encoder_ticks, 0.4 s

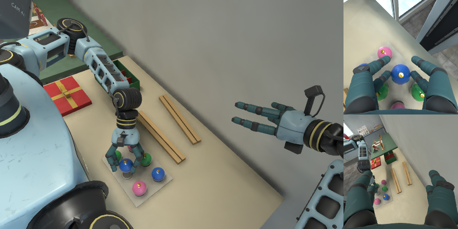R joints 52 48 -19 90 -66 88 -119, 520 -198 355, 14 88 -45, 91 -29 -30, 112, tips 19 -66 131, 19 66 131, -19 66 131, -19 -66 131. L joints 80 42 -104 128 -82 55 -144, 238 8 90, -37 -43 -82, -75 66 0, 42, tips 19 29 131, 19 -29 131, -19 -30 131, -19 30 131. Torso joints 699. Base. Camera 103 -323 743, 46 48 -75, 77 -63 7
2637,2600,1827,3067,1294,3052,700,112,19,-66,131,19,66,131,-19,66,131,-19,-66,131,2961,2525,860,3509,1120,2669,414,42,19,29,131,19,-29,131,-19,-30,131,-19,30,131,699,0,0,2048

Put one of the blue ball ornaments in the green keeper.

2637,2600,1827,3067,1294,3052,699,112,19,-66,131,19,66,131,-19,66,131,-19,-66,131,3027,2653,925,3477,1245,2729,378,42,19,29,131,19,-29,131,-19,-26,131,-19,26,130,699,0,0,2048
